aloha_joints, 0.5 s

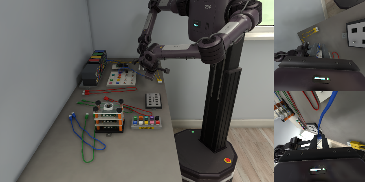R joints 68 88 -119 116 -7 23 -20, 350 -216 77, 28 77 -57, -64 -29 -71, 15. L joints 70 16 -93 84 -54 24 103, 360 -132 115, -45 -60 -66, 63 31 -71, 16. Torso joints 781. Base. Camera 989 882 640, -40 -79 -47, -88 47 -3
[1.217, 0.282, -1.631, 1.468, -0.945, 0.416, 1.792, 0.15, 1.183, 1.531, -2.080, 2.020, -0.129, 0.404, -0.347, 0.13, 0.781, 0.000, 0.000, 0.000]

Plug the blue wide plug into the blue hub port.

[1.254, 0.423, -1.587, 1.628, -0.968, 0.324, 1.847, 0.37, 1.236, 1.625, -2.004, 2.093, -0.232, 0.397, -0.289, 0.00, 0.781, 0.000, 0.000, 0.001]
